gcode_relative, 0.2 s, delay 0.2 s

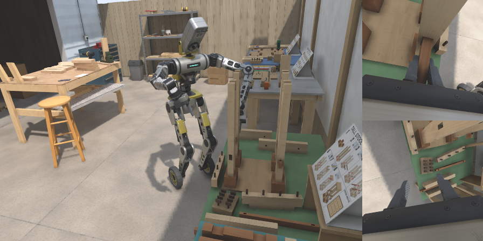R 623 -361 544, 21 35 -91, 65 65 40, 59. L 459 146 232, 46 -48 -74, -72 -69 0, 19. Base. Camera 1822 -1002 1107, -82 41 -40, 47 88 -7

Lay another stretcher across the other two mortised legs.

T2 G91 G1 X4.9 Y-4.6 Z0.1 A0.0 B0.0 C0.0 S0.0
